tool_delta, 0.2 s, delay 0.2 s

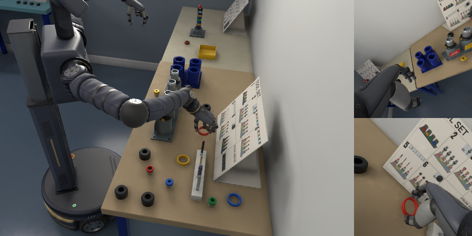R 178 888 975, 0 100 0, 100 0 0, 46, tips 15 15 124, 24 75 125, 6 76 125, -10 40 60, -21 40 54. L -184 634 1551, 0 100 0, -100 0 -5, 46, tips 15 -16 124, 24 -77 125, 6 -78 125, -10 -40 66, -21 -39 59. Base. Camera 937, 4 65 76, 100 -6 0

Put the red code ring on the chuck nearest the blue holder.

R561473446500500483485t501523496i499488498m500488497r500501497l500501498 L500500500500500500501t500500500i500500500m500500500r500500500l501500500
